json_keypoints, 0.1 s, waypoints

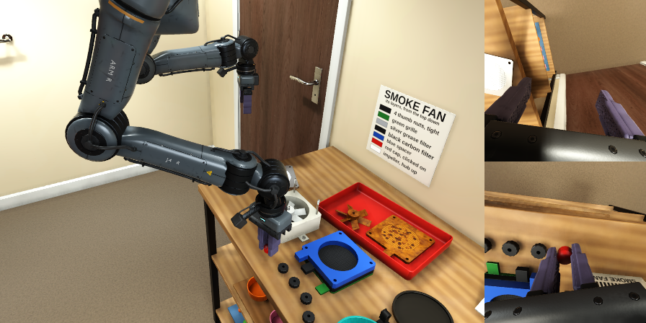R 224 -262 853, 1 0 -100, -60 80 -1, 21. L 240 314 991, 0 0 -100, 0 100 0, 94. Base. Camera 89 -836 1482, 10 84 -54, 99 -12 0
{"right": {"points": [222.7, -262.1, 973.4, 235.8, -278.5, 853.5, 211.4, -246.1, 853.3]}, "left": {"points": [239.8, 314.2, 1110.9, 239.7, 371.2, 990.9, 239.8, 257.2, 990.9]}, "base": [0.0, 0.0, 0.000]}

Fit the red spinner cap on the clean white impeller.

{"right": {"points": [238.0, -238.7, 1018.4, 244.8, -246.7, 898.4, 232.7, -230.8, 898.3]}, "left": {"points": [239.9, 314.0, 1110.8, 239.9, 371.0, 990.8, 239.9, 257.0, 990.8]}, "base": [0.0, 0.2, 0.000]}
